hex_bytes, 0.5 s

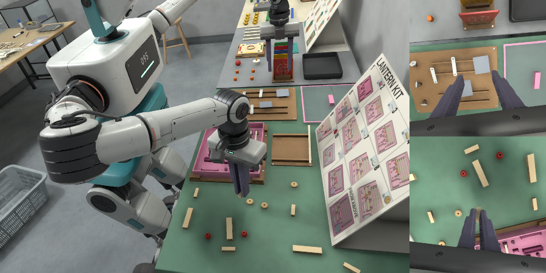R -1 585 496, 0 100 0, -81 0 59, 8. L 196 523 1012, 0 100 0, 99 0 -14, 58. Base. Camera 647, -10 62 78, 99 16 0

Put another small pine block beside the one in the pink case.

3B4B787E37F87FC5D2F198008008008008008008BA800800800
